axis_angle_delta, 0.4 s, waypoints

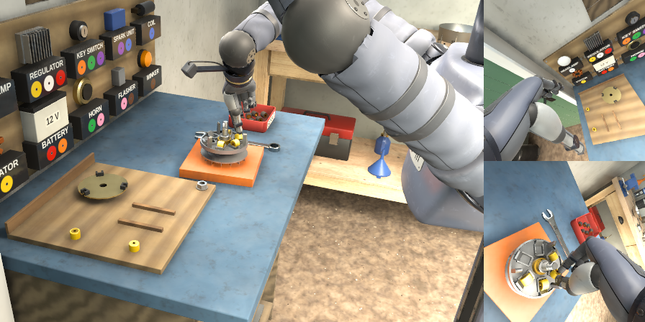R 491 -179 101, -23 5 -97, 30 -95 -12, 0, tips 15 36 125, 17 54 126, 6 43 74, -10 40 65, -22 39 59. L 580 118 443, 0 0 -100, -100 -9 0, 96, tips 15 12 123, 21 -106 124, 4 -106 125, -13 -107 122, -28 -104 102. Base. Camera 330 877 570, 12 -88 -46, -98 -17 6

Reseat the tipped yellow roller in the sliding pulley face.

right position: 0.1 0.0 -0.3; rotation: 0.86 0.48 -0.15 3.4; thumb: 0.0 0.4 -0.1; index: 0.0 -0.4 -0.1; middle: 0.0 0.0 0.0; ring: 0.0 0.0 0.0; little: 0.0 0.0 0.0
left position: 0.0 0.1 0.0
base: 0.0 0.0 0.0
